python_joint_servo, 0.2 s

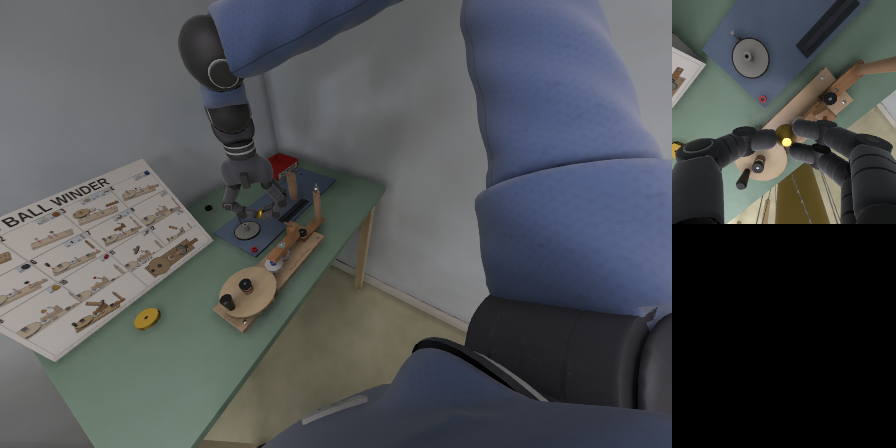R joints 128 26 -116 123 -65 24 -70, 616 -62 171, 1 1 -100, -27 -96 -1, 15, tips 0 -19 158, 15 19 160, -15 17 160. Torso joints 588. Base. Camera 129 -41 577, 63 -32 -70, -45 -89 0
arm.servo_j([2.239, 0.462, -2.033, 2.142, -1.128, 0.413, -1.227])
arm.gripper.move(0.015)
arm.move_thumb(0.000, -0.019, 0.158)
arm.move_index(0.015, 0.019, 0.160)
arm.move_middle(-0.015, 0.017, 0.160)
torso.move(0.588)
base.move(0.000, 0.000, 0.000)

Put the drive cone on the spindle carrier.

arm.servo_j([2.226, 0.493, -2.018, 2.234, -1.121, 0.389, -1.078])
arm.gripper.move(0.000)
arm.move_thumb(0.000, -0.016, 0.156)
arm.move_index(0.015, 0.014, 0.158)
arm.move_middle(-0.015, 0.014, 0.158)
